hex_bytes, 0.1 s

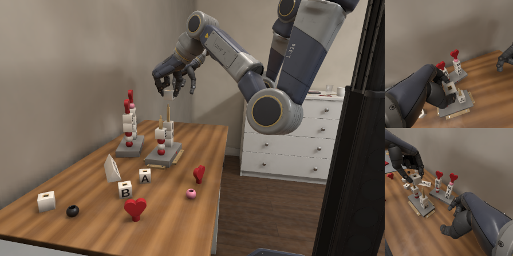R -30 119 939, 10 91 -39, -97 0 -24, 27, tips 15 18 124, 15 76 125, 6 43 74, -10 41 66, -22 39 60. L -75 103 761, 5 93 37, 99 0 -12, 14, tips 15 -26 124, 15 -65 125, 6 -45 63, -10 -43 56, -22 -42 50. Base. Camera 321, 1 28 96, 100 -2 0

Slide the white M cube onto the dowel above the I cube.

800800800800800800B858008008008008008008008008008008008008008008008467EE8197EE800829FF6800800800800800800800800800800800800800800800800800800
